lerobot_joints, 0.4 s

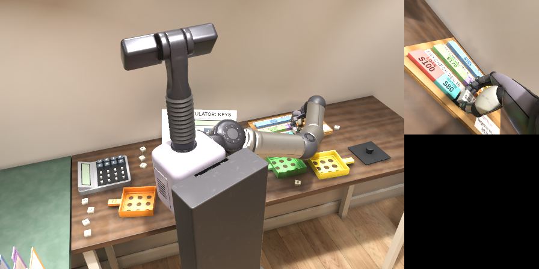R joints 129 123 66 65 -90 -60 -39, 220 -681 58, 0 2 -100, 93 -36 0, 22, tips 13 22 104, 20 56 105, 5 57 105, -9 36 47. Torso joints 825. Base. Camera -609 395 995, 66 -46 -59, -60 -80 -5
{"j1.pos": 129.0, "j2.pos": 123.4, "j3.pos": 66.0, "j4.pos": 65.0, "j5.pos": -89.8, "j6.pos": -60.3, "j7.pos": -38.7, "grip.pos": 27, "thumb_x.pos": 12.6, "thumb_y.pos": 21.9, "thumb_z.pos": 104.1, "index_x.pos": 19.7, "index_y.pos": 55.9, "index_z.pos": 105.5, "middle_x.pos": 5.4, "middle_y.pos": 56.6, "middle_z.pos": 104.5, "ring_x.pos": -9.0, "ring_y.pos": 35.8, "ring_z.pos": 46.6, "t1.pos": 824.8, "forward.pos": 0.0, "left.pos": 0.0, "turn_left.pos": 0.0}

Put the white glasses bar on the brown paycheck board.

{"j1.pos": 130.0, "j2.pos": 123.5, "j3.pos": 63.6, "j4.pos": 64.7, "j5.pos": -89.2, "j6.pos": -58.9, "j7.pos": -37.8, "grip.pos": 9, "thumb_x.pos": 13.6, "thumb_y.pos": 31.5, "thumb_z.pos": 101.7, "index_x.pos": 19.0, "index_y.pos": 50.2, "index_z.pos": 104.1, "middle_x.pos": 5.3, "middle_y.pos": 52.8, "middle_z.pos": 103.2, "ring_x.pos": -9.0, "ring_y.pos": 35.8, "ring_z.pos": 46.5, "t1.pos": 824.9, "forward.pos": -0.1, "left.pos": 0.1, "turn_left.pos": 0.0}
